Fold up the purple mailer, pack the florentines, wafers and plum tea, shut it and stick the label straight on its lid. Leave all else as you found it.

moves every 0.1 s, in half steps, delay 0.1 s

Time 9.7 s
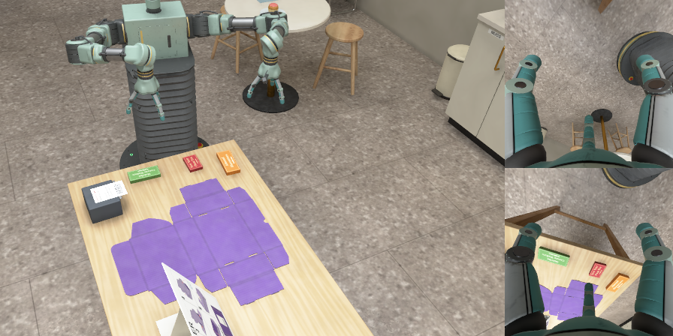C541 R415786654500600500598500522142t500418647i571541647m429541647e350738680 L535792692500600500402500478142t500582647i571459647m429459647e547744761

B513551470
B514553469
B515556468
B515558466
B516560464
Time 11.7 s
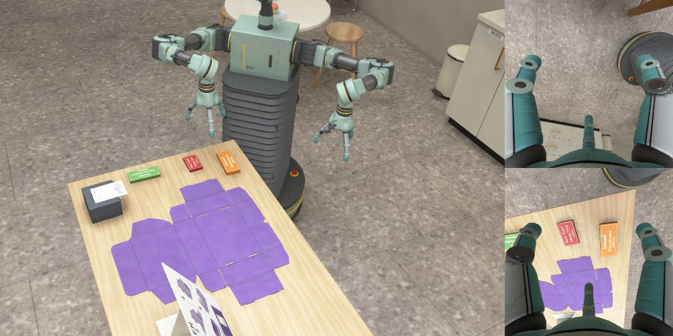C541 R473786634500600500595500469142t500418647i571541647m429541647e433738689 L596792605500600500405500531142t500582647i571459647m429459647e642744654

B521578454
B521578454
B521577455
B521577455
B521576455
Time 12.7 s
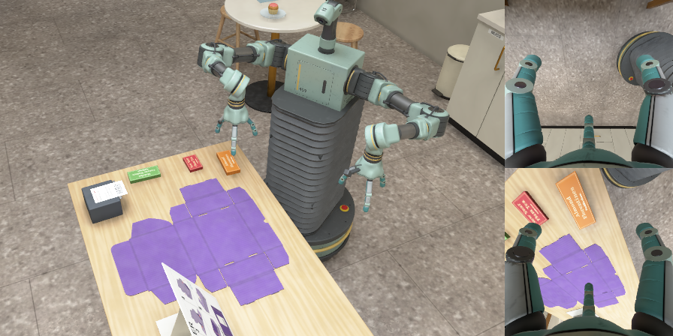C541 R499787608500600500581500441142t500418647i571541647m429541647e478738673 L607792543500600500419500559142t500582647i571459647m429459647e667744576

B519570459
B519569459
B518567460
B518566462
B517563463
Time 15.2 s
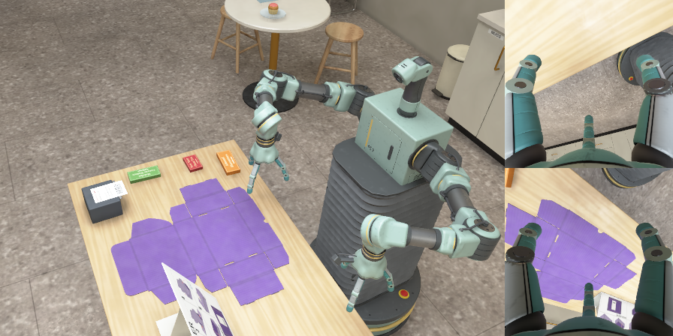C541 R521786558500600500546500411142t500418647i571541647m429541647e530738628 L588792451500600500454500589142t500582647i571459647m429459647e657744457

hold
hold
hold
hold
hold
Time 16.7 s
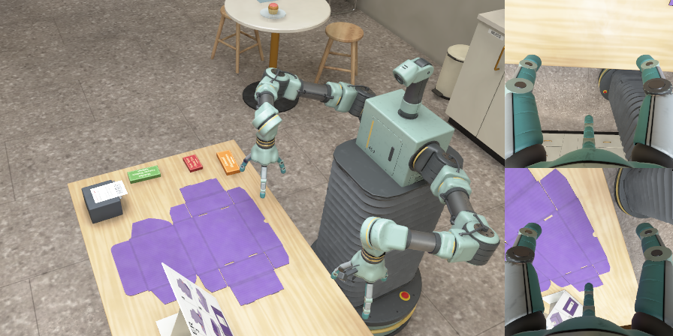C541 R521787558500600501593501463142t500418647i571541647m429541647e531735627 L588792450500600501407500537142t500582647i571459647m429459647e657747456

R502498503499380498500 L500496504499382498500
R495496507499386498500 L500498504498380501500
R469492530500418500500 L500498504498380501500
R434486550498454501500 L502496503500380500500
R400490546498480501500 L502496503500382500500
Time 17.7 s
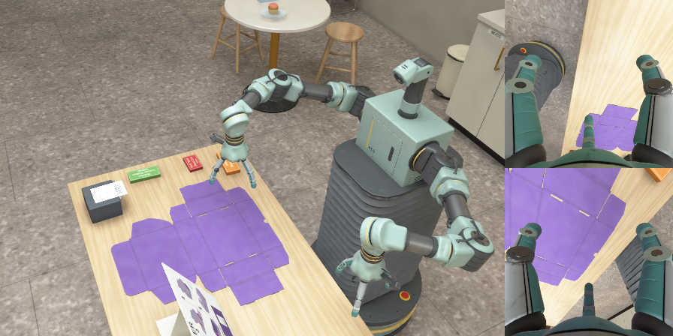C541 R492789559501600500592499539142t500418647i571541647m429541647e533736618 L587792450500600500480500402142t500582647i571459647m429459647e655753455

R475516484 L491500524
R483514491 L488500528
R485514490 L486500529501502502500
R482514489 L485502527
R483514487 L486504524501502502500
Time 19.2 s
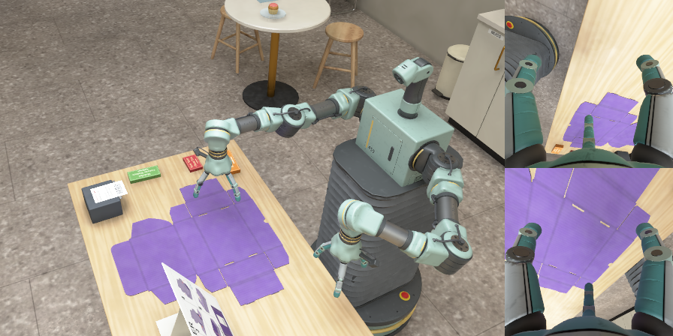C541 R484795553500600500591500541142t500418647i571541647m429541647e543749590 L576796469497600501478500402142t500582647i571459647m429459647e644758457

hold
hold
L500496504
L500494504
hold
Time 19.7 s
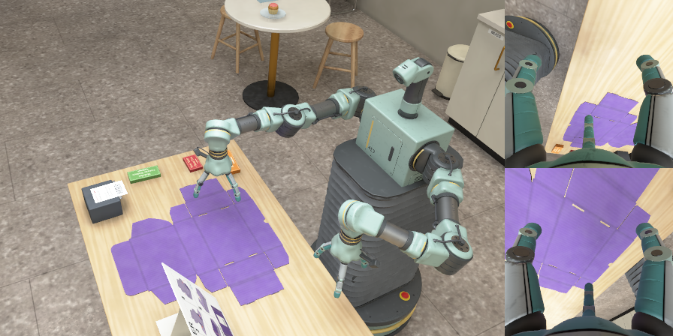C541 R484795553500600500591500541142t500418647i571541647m429541647e543749590 L575796469497600501478500402142t500582647i571459647m429459647e644758457

L502494503
hold
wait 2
B505502499
B515505496
B528509493
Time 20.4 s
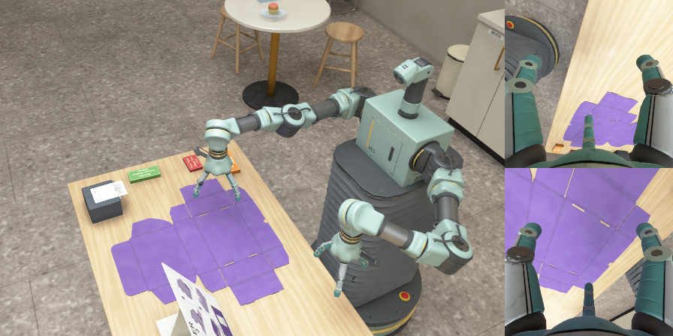C541 R482794552500600499592500540142t500418647i571541647m429541647e542749589 L573794467497600500478500403142t500582647i571459647m429459647e641758455

R500506500 B537513491
B540514491
B537513491
B527509493
B514505497
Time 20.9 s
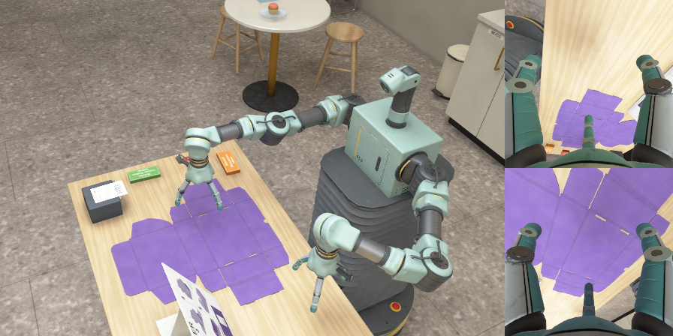C541 R466796542501600500593499538142t500418647i571541647m429541647e529749579 L555796455498600501475501403142t500582647i571459647m429459647e624758443

hold
hold
hold
R510506506
hold
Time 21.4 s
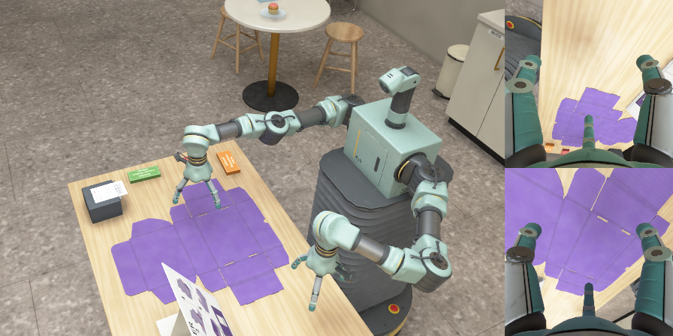C541 R468795544500600500593500538142t500418647i571541647m429541647e528749578 L557795456497600501475500403142t500582647i571459647m429459647e624758442

R505502504
hold
hold
hold
hold
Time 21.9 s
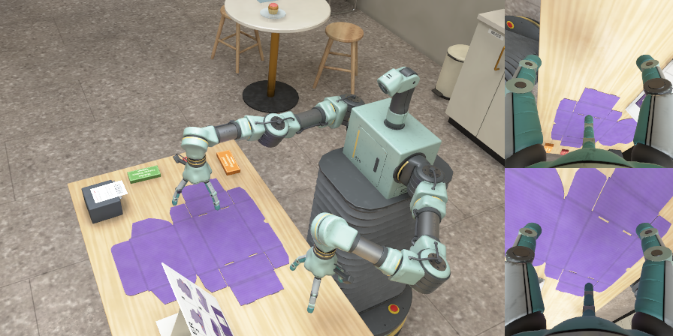C541 R467795543500600500593500538142t500418647i571541647m429541647e528749577 L556795456497600501475500403142t500582647i571459647m429459647e624758442

hold
hold
hold
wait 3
Re499494503
hold
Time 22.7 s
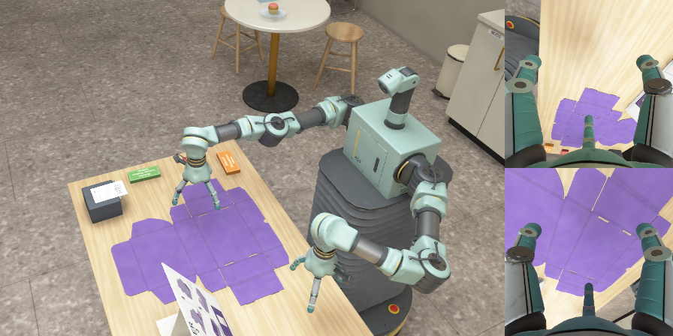C541 R467795543500600500593500538142t500418647i571541647m429541647e528749577 L556795456497600501475500403142t500582647i571459647m429459647e624758442

Re489492518 L501498506
R507502508e465494559 L497498515
R514504513 L494500526
R523506519498498501500 L491500533501502502500
R529510522 L490502536
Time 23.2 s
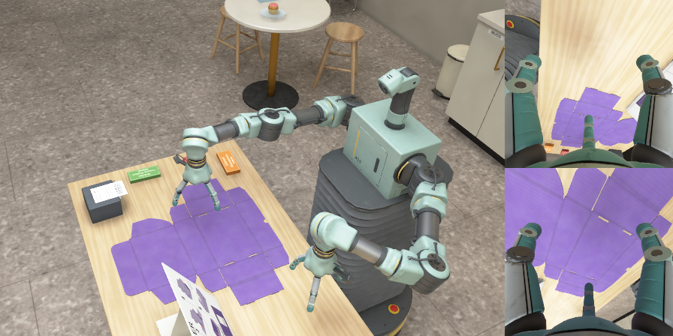C541 R467796544500600500593500538142t500418647i571541647m429541647e521747592 L555796458497600501475500403142t500582647i571459647m429459647e622758442

R530510515500496500500 L492504535499502503500
R527508510 L495504531499502503500
R522508510 L494504529
R521510513499498498500 L491502533
R534518522499496498500 L481506559501504502500
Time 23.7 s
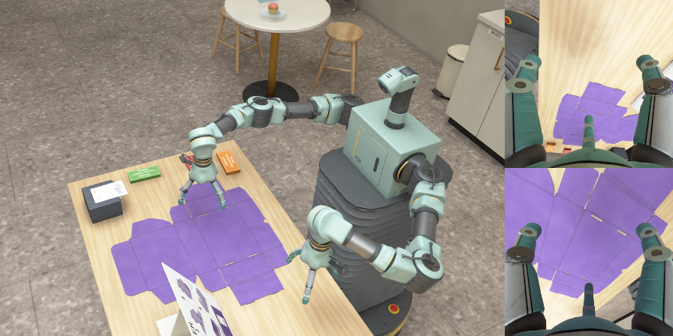C541 R472798547500600500592500539142t500418647i571541647m429541647e516749603 L553797465495600501473500404142t500582647i571459647m429459647e619760443

R550526534500494500500 L472512592501506502500
R547524533500494500500 L465518619500508504500
L464518629501508506500
L462520630501508506500
L463520628501508506500
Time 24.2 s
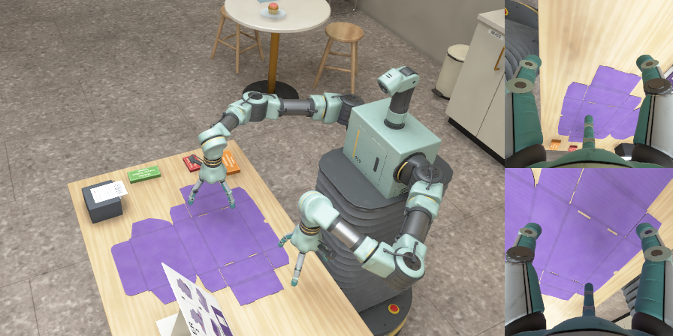C541 R479803552500600500591500542142t500418647i571541647m429541647e514752614 L546800486493600501469499405142t500582647i571459647m429459647e605764450

R503498501 L463522628501508506500e412520560
L463520628501508506500e418516561
L463520628501508506500e415518572
L463520628501506506500
L463518628501506506500
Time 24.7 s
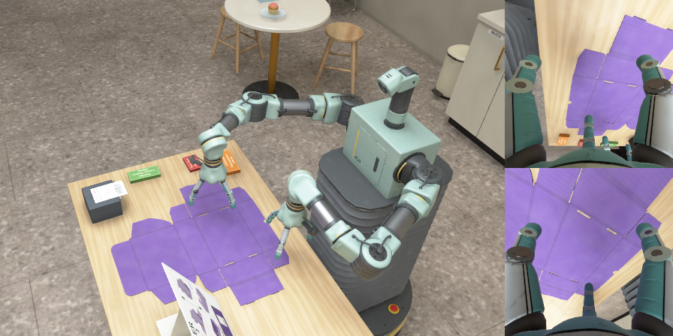C541 R479803552500600500591500542142t500418647i571541647m429541647e514752613 L537806516489599502463498407142t500582647i571459647m429459647e586768463

L463520628501508506500e426510584
L463520628501508506500e432504586
L464520625501508506500e436504590
L473512594e455510570
hold
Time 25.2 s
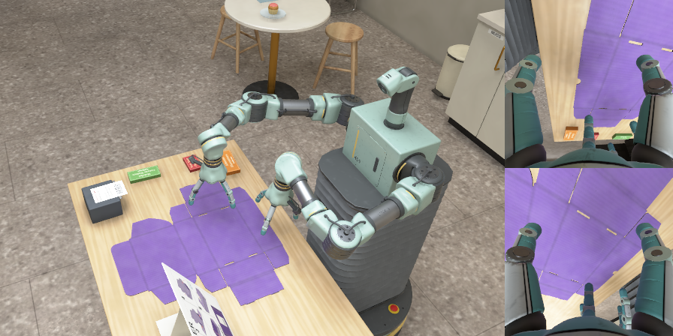C541 R479803552500600500591500542142t500418647i571541647m429541647e514752613 L528810540485599503459497409142t500582647i571459647m429459647e571770482

L498500513
hold
L503498498
hold
hold
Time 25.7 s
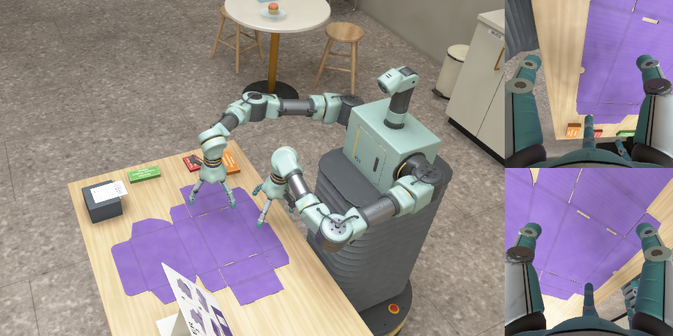C541 R479803552500600500591500542142t500418647i571541647m429541647e514752613 L527811544485599504458497409142t500582647i571459647m429459647e571770484

hold
R504494500 L503498498
hold
hold
hold
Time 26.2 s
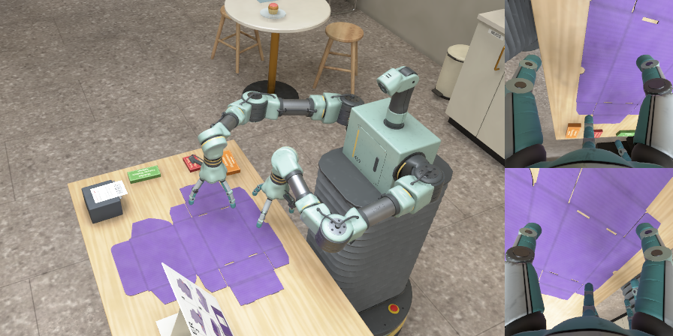C541 R479802552500600500591500542142t500418647i571541647m429541647e514752613 L527811544485599504458497409142t500582647i571459647m429459647e571770483

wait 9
R510518490t500502500i498499500m502499500 L502506499t500497500i498501500m502501500
R515540478t500511500i491495500m509495500 L499516498t500489500i490506500m510506500
R520560467t500512500i490494500m510494500 L499526498t500488500i490506500m510506500
R518562464t500510500i491495500m509495500 L499528498t500490500i490506500m510506500
R521560465t500507499i491495499m509495499 L499526498t500493500i491505500m509505500
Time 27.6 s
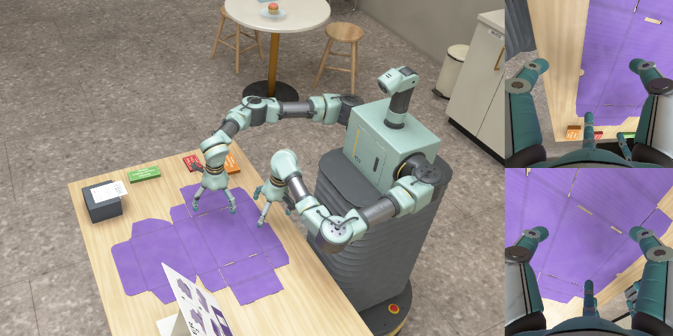C541 R482811547500600500591500542123t500430647i560535647m440535647e514757610 L527815544485599504458497409123t500570647i560465647m440465647e571773483

R521560465t500506500i491495500m509495500 L499524498t500494500i490505500m510505500
R521560465t500505500i491494500m509495500 L499524498t500495500i490505500m510505500e504510495
R519560468t500506500i490494500m509494500 L500526500t500494500i491506500m509506500e504508495
R513550479t500507500i496498500m504498500 L499526498500502500500t500493500i491506500m509506500e504508495
R507540489t500508500i496498500m504498500 L499526498t500492500i490506500m510506500
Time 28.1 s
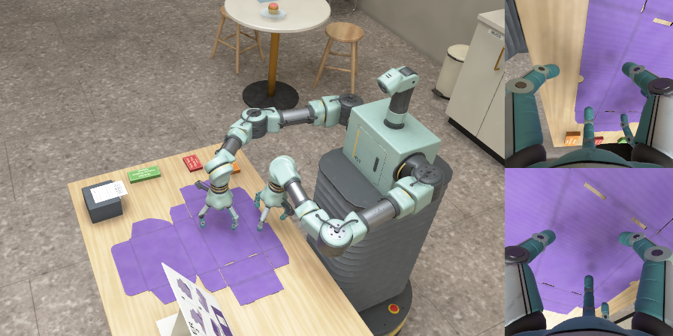C541 R485825540500600500591500542096t500441647i547527647m452528647e515766605 L526821543485599504458497409092t500559647i545474647m455474647e572775483

R503530498i499500500m501500500 L499528498t500492499i490506497m510506497
R503524501t500504500i487493499m513493499 L498526501t500492500i490506493m510506493
R504518502t500499500i499499500m502499500 L498526501t500492500i490506489m510506489
R503518501t500499500i498499500m501499500 L500524500t500490499i495502494m505502494
R503518501t500502500i501501501m497502501 L499518498t500488493i496502494m504502494
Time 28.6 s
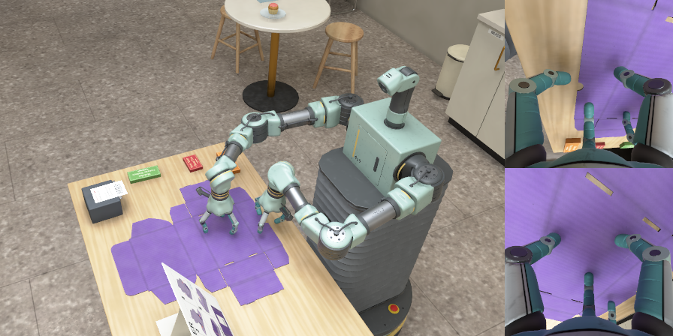C541 R485828540500600500591500542088t500444647i545526646m458524646e515768604 L526827543485599504457497410062t500547647i531482637m469482637e572779483

Rm496502501 Lt500488490i497501496m503501496
Rm495502501 Lt500490491i499501499m501501499
Rt500502500m494502501 Lt500491498i491505495m509505495
Rt500502500i501500501m494502501 Lt500503503i500500499m500500499
Rm493503501 Lt500501499
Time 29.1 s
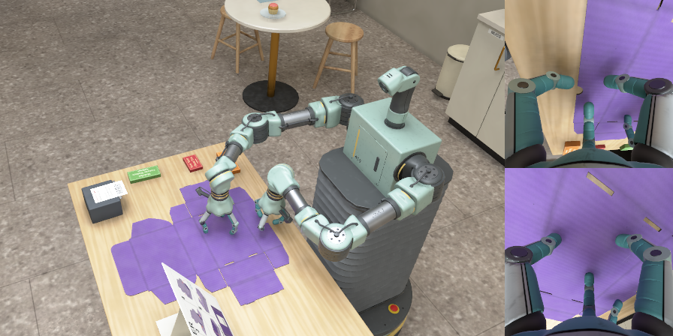C541 R485828540500600500591500542087t500447647i545526646m458525646e515768603 L525828543485599504457497410043t500532639i525486632m475486632e573780483

Rt500502500 Lt500501495
Rt500502500m492503501 L500504500
Rm491503501 L497510499t500499497
Rt500502500i502500502 L496518498503500501500
Rm490504501 L496518498
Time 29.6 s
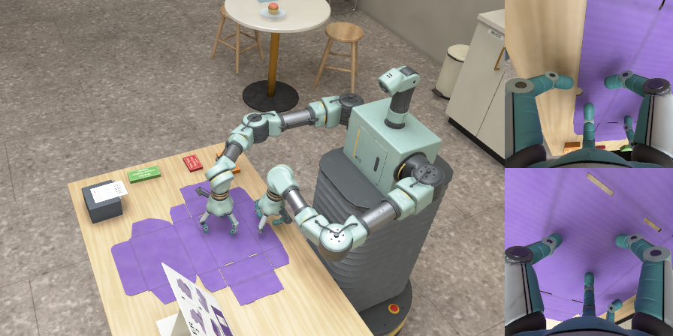C541 R485828540500600500591500542086t500448647i545526646m458525646e515768603 L525830543485599504457497410049t500533633i528483633m472483633e573781483

Rm489504501 L496514498
Rt500499500 L496506498
Ri503500501m490504500 L495502499
L494500497
Rm491504500 L488500495
